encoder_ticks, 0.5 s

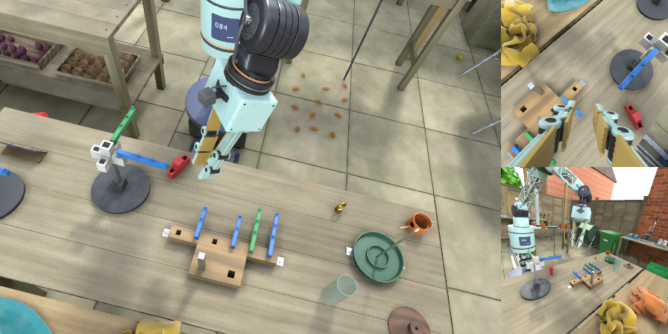R joints -16 47 75 -23 52 83, 1000 159 1072, 22 -27 -94, -81 -59 -2, 31. Torso joints 159. Base. Camera 1386 271 1679, -56 -1 -83, -20 97 12
1871,2583,2897,1781,2643,2996,31,159,0,0,2048

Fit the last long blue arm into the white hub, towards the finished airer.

1820,2600,2875,1817,2586,2793,31,159,0,0,2048
